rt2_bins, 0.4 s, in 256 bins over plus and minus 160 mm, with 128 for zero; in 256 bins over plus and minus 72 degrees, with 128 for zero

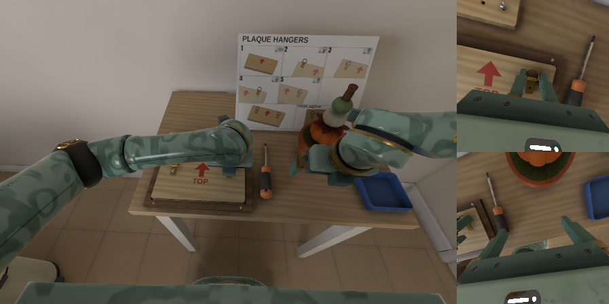R 374 -209 118, 29 -3 -96, -9 -100 0, 110. L 446 4 35, 36 -1 -93, -4 -100 -1, 28. Base. Head 1 54. Camera 140 2 514, 59 1 -80, 2 -100 0

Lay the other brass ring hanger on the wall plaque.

0 128 128 128 128 128 128 0 128 128 127 128 128 128 169 128 128 128 128 128
